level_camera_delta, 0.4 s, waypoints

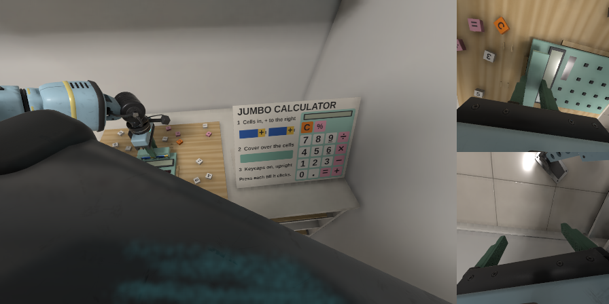R 308 978 -213, 0 100 1, -44 -1 90, 110. L -290 554 439, 1 100 1, 11 0 -99, 26. Base. Head 26 52. Camera 1423, 0 79 61, 100 0 0

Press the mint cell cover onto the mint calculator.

R500500500 L498503499500500500474 B500500500 E499499
